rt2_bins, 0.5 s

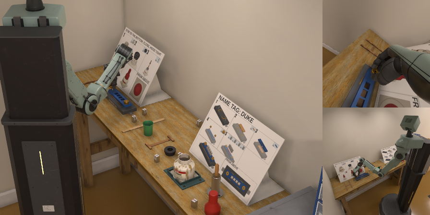R 623 -199 74, -1 0 -100, 87 50 -1, 15, tips 19 38 148, 31 71 150, 8 73 149, -14 51 67. Base. Camera -1758 -462 1366, 86 0 -52, 0 -100 0

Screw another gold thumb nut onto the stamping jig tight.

0 128 128 118 128 126 128 254 127 128 128 128 128 128 128 128 128 128 128 128 128 128 128
